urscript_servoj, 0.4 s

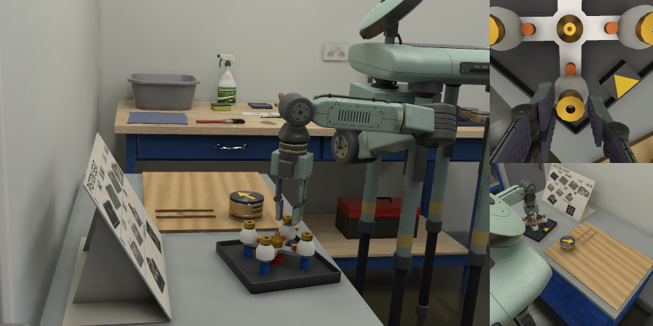R joints -107 110 81 104 -112 -94 -55, 520 368 956, 0 0 -100, 82 -57 0, 31. Torso joints 617. Base. Camera 874 1636 1415, -18 -95 -25, -98 18 5
servoj([-1.8644, 1.9235, 1.4082, 1.8119, -1.9546, -1.6350, -0.9535])
rq_move(190)
set_torso([0.617])
set_base([0.000, 0.000, 0.0000])

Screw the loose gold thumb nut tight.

servoj([-1.8628, 1.9211, 1.4077, 1.8107, -1.9516, -1.6372, -1.8272])
set_base([0.000, 0.000, -0.0001])
